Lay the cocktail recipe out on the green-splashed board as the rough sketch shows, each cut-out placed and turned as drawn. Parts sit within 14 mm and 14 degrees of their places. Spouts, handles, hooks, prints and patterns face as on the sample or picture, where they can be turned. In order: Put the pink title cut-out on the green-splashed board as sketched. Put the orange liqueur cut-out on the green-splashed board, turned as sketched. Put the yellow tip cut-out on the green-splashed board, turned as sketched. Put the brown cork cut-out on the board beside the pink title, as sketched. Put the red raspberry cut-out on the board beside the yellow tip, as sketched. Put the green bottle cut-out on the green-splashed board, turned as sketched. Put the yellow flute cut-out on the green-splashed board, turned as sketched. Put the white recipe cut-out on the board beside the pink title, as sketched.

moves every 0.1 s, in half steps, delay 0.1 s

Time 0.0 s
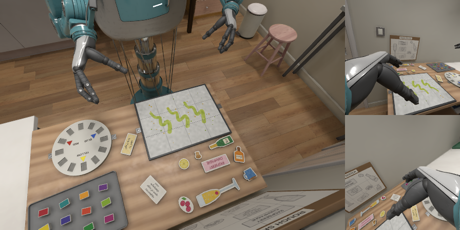C562 R460587316572553455445504417096t515488623i521606624m504606625e395600402 L546605386437562454459523588096t515512623i521394624m504394625e537586494

hold
B500501497
B499505490
B497510480
B496515470
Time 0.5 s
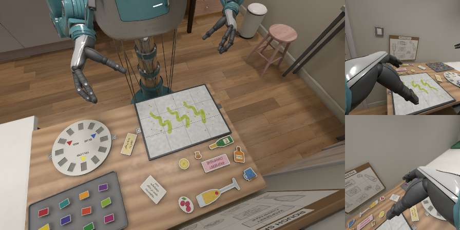C562 R458587317571553453443504418096t515488623i521606624m504606625e395600404 L546605384436563456461523589096t515512623i521394624m504394625e539586494

B495520460
B494524452
B493528444
B492531438
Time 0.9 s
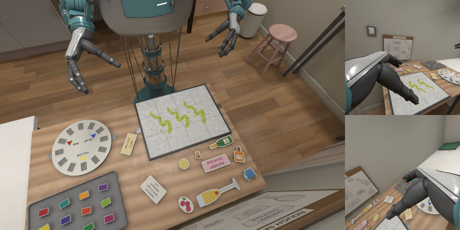C562 R451587325564553444433504426096t515488623i521606624m504606625e399600417 L547605380431563464473523593096t515512623i521394624m504394625e552586489

B492534432
B492536428
B492538425
B492539423
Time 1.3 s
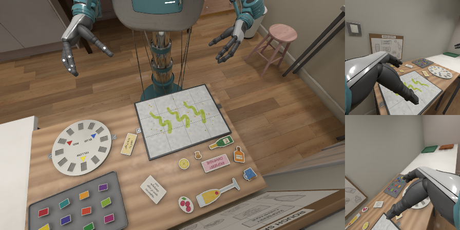C562 R442587339551553432418504442096t515488623i521606624m504606625e410600440 L547605372424563480493523597096t515512623i521394624m504394625e575586478

B492539423
B492538424
B492537425
B492535429
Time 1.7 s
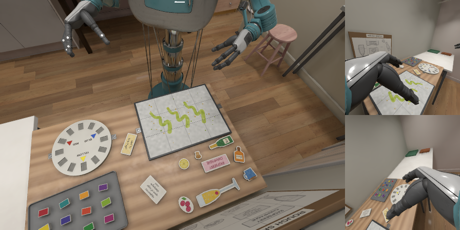C562 R435587356533553422407504464096t515488623i521606624m504606625e429600462 L545605364422562499517523596096t515512623i521394624m504394625e598586460

B492533434
B493530440
B494526447
B494522455
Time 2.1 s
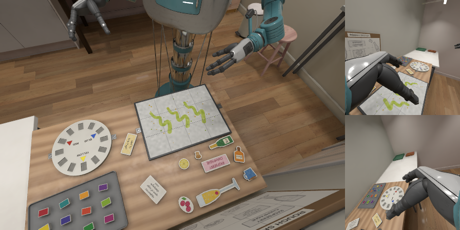C562 R433587372517553417402504483096t515488623i521606624m504606625e448600477 L542605357423562515536523591096t515512623i521394624m504394625e614586440

B495518463
B497514472
B498509482
B499504492
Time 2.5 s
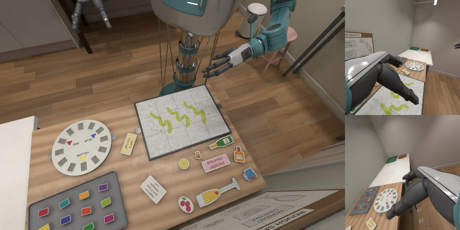C562 R433587380508553415400504494096t515488623i521606624m504606625e461600484 L540605354425562523545523586096t515512623i521394624m504394625e620586427

hold
hold
hold
hold
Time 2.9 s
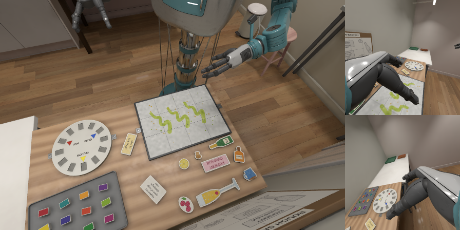C562 R432587381507553415400504494096t515488623i521606624m504606625e462600484 L539605354425562523546523586096t515512623i521394624m504394625e621586426

hold
hold
R500502500 L500502500
R500510500e500510500 L500510500e509504495
R500524500e500524500 L500524500e517512491
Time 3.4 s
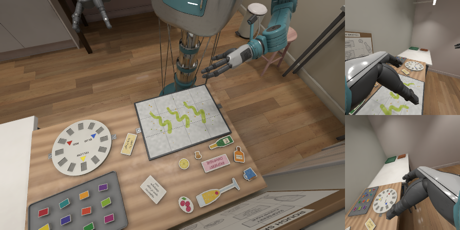C562 R433587381507553415400504494096t515488623i521606624m504606625e462600484 L539605354425562523546523586096t515512623i521394624m504394625e621586426

R500536500e498538499 L500536500e519522489
R500546500e500542500 L500546500e515528491
R500556500e504544505 L500554500e512532491
R500554500e505544504 L500554500e511532493
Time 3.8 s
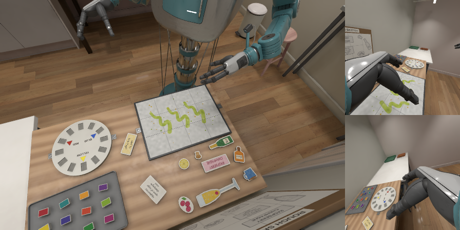C562 R433596381507553415400504494096t515488623i521606624m504606625e463607485 L539614354425562523546523586096t515512623i521394624m504394625e625591424

R500546500e500544500 L500546500e508534493
R498544499e498544499 L500544500e506534495
R498544499e498544499 L500544500e506534495
R500544500e500544500 L500544500e506534495
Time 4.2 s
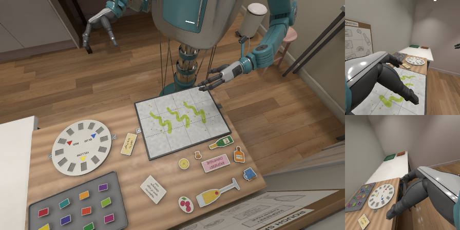C562 R432607381507553415400504494096t515488623i521606624m504606625e463617485 L539625354425562523546523586096t515512623i521394624m504394625e626598423

R502546501e500542500 L500544500e505534494
R500546500e500542500 L500544500e504534495
R498542499e500542497 L500542500e504532495
R498546496501500498500e499542494 L500540500e505530494
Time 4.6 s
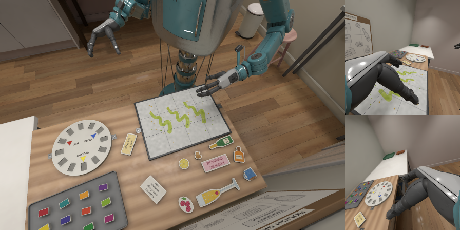C562 R432617381507553416400504494096t515488623i521606624m504606625e463626486 L539634354425562523546523586096t515512623i521394624m504394625e628605422

R498548496e499542494 L500538500e506528495
R500542497503500500500e496542492 L500532500e506528495
R498526499e493532492 L500520500e506518495
R498510499501500498500 Le505506496
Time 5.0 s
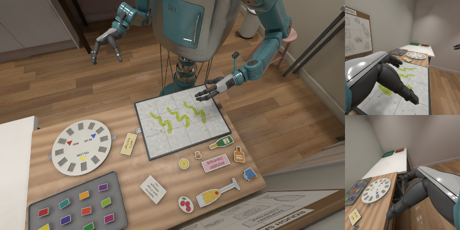C562 R432626380507554416400505494096t515488623i521606624m504606625e463636485 L539642354425563523546523586096t515512623i521394624m504394625e629612421

hold
hold
L500502500
R500502500
R500502500 L500500500
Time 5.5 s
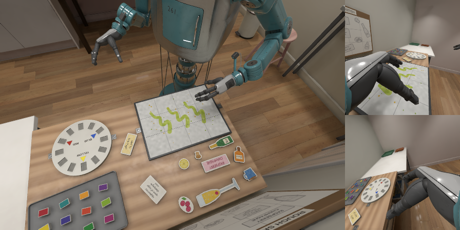C562 R432626380508554416400506494096t515488623i521606624m504606625e462637484 L539642354425562523546523586096t515512623i521394624m504394625e630612420

R500510500e502508501 L500498500e503502500
R500522497e502518501 Le504508498
R500532497e501526498 L500500500e507514498
R500538497503500500500e498532499 Le507516498
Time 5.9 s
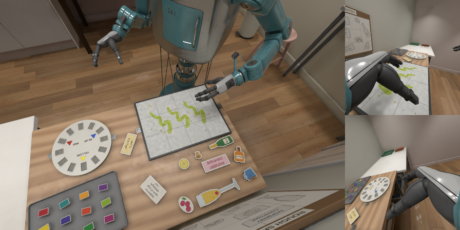C562 R432630380508554416400506494096t515488623i521606624m504606625e462639484 L540642354425563523546523586096t515512623i521394624m504394625e630613420

R498542499504500498500e497534498 Le505518496
R497540498e498530499 L500500500e504518498
R497532498501500498500e500524500 L500502500e504514498
R498520499e500516500 Le501508498
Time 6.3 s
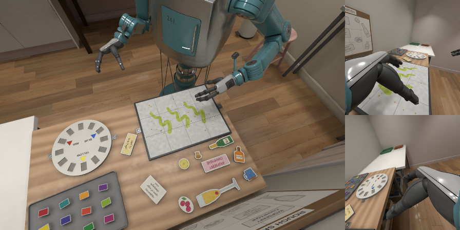C562 R432638379508556417400507495096t515488623i521606624m504606625e462646484 L539642354426563523546523586096t515512623i521394624m504394625e631617419

R500508500
hold
hold
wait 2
Lm500503500
